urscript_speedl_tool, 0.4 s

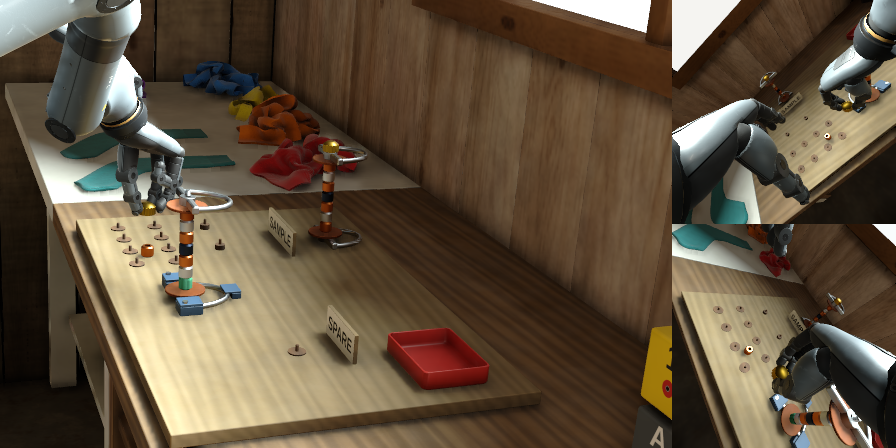R -240 496 1534, -1 100 -1, 61 2 79, 18, tips 17 30 123, 25 64 124, 6 63 124, -14 43 56. L -340 389 1656, -1 100 0, -97 -1 -23, 96, tips 17 13 122, 29 -106 123, 6 -107 125, -18 -107 121. Base. Camera 630, 2 32 95, 100 -7 0

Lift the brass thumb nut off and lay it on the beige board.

speedl(in_tool([0.008, 0.000, 0.192, 0.00, 0.00, 0.03]), a=5) # right
rq_move(247) # right
set_thumb([0.000, 0.000, 0.000]) # right
set_index([0.000, 0.000, 0.000]) # right
set_middle([0.000, 0.000, 0.000]) # right
set_ring([0.000, 0.000, 0.000]) # right
speedl(in_tool([0.000, 0.000, 0.000, 0.00, 0.00, 0.00]), a=5) # left
rq_move(0) # left
set_thumb([0.000, 0.000, 0.000]) # left
set_index([0.000, 0.000, 0.000]) # left
set_middle([0.000, 0.000, 0.000]) # left
set_ring([0.000, 0.000, 0.000]) # left
set_base([0.000, 0.000, 0.000])
